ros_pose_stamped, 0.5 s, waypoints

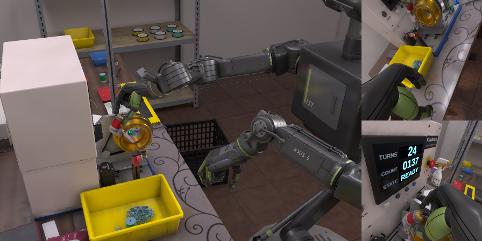R 656 -187 234, 51 -1 -86, 27 -95 17, 20, tips 15 23 124, 15 72 125, 7 44 68, -10 41 61, -22 40 55. L 459 92 141, -1 0 -100, -81 58 0, 42, tips 15 -19 125, 24 -76 126, 6 -76 126, -10 -40 66, -21 -39 60. Camera 826 804 811, -29 -81 -52, -94 34 0
right_pose: {position: {x: 0.6555, y: -0.1867, z: 0.2339}, orientation: {x: 0.952, y: 0.155, z: 0.258, w: 0.046}}
right_gripper: {position: 0.0199}
right_thumb: {thumb_x: 0.0155, thumb_y: 0.0233, thumb_z: 0.1239}
right_index: {index_x: 0.0153, index_y: 0.0721, index_z: 0.1251}
right_middle: {middle_x: 0.0067, middle_y: 0.0444, middle_z: 0.0676}
right_ring: {ring_x: -0.0103, ring_y: 0.0410, ring_z: 0.0605}
right_little: {little_x: -0.0218, little_y: 0.0399, little_z: 0.0548}
left_pose: {position: {x: 0.4591, y: 0.0916, z: 0.1414}, orientation: {x: 0.458, y: -0.889, z: 0.000, w: 0.003}}
left_gripper: {position: 0.0422}
left_thumb: {thumb_x: 0.0148, thumb_y: -0.0185, thumb_z: 0.1248}
left_index: {index_x: 0.0237, index_y: -0.0756, index_z: 0.1256}
left_middle: {middle_x: 0.0064, middle_y: -0.0758, middle_z: 0.1258}
left_ring: {ring_x: -0.0097, ring_y: -0.0403, ring_z: 0.0661}
left_little: {little_x: -0.0210, little_y: -0.0389, little_z: 0.0596}

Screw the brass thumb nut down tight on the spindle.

right_pose: {position: {x: 0.6568, y: -0.1874, z: 0.2335}, orientation: {x: 0.865, y: 0.429, z: 0.233, w: 0.119}}
right_gripper: {position: 0.0188}
right_thumb: {thumb_x: 0.0156, thumb_y: 0.0226, thumb_z: 0.1240}
right_index: {index_x: 0.0153, index_y: 0.0701, index_z: 0.1251}
right_middle: {middle_x: 0.0057, middle_y: 0.0439, middle_z: 0.0734}
right_ring: {ring_x: -0.0103, ring_y: 0.0409, ring_z: 0.0643}
right_little: {little_x: -0.0207, little_y: 0.0379, little_z: 0.0578}
left_pose: {position: {x: 0.4589, y: 0.0911, z: 0.1415}, orientation: {x: 0.458, y: -0.889, z: 0.000, w: 0.003}}
left_thumb: {thumb_x: 0.0148, thumb_y: -0.0180, thumb_z: 0.1248}
left_index: {index_x: 0.0237, index_y: -0.0757, index_z: 0.1255}
left_ring: {ring_x: -0.0097, ring_y: -0.0404, ring_z: 0.0655}
left_little: {little_x: -0.0211, little_y: -0.0386, little_z: 0.0597}
